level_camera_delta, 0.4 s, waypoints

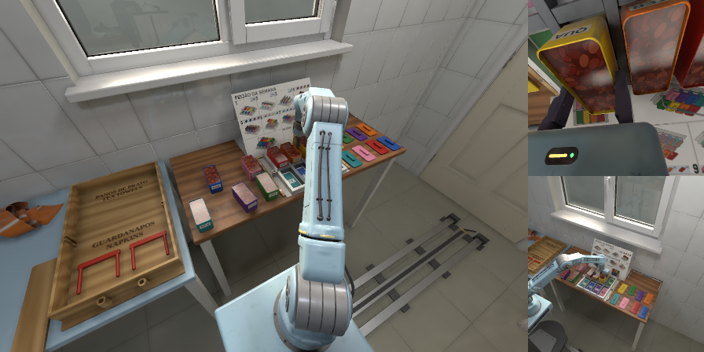R 162 577 763, -1 100 0, -89 -1 -45, 53. Base. Camera 660, 0 72 69, 100 0 0

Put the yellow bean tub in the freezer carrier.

R499525499500500500491 B500500500
